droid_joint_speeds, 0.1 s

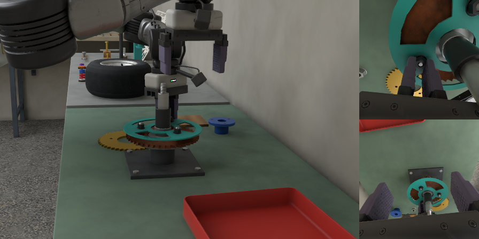R joints 81 58 -67 104 89 -106 -58, 505 -334 272, 0 0 -100, -97 -23 0, 94. L joints 77 7 -89 92 74 -86 33, 470 -82 110, 5 -5 -100, -79 -61 0, 14. Torso joints 371. Base. Camera 419 -1238 418, 7 96 -27, 100 -6 3

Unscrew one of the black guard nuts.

[0.00, 0.00, 0.00, 0.00, 0.00, 0.00, 0.00, 0.00, 0.00, 0.00, 0.00, 0.00, 0.00, 0.00, 0.00, 0.69, 0.000, 0.000, 0.000, 0.00]
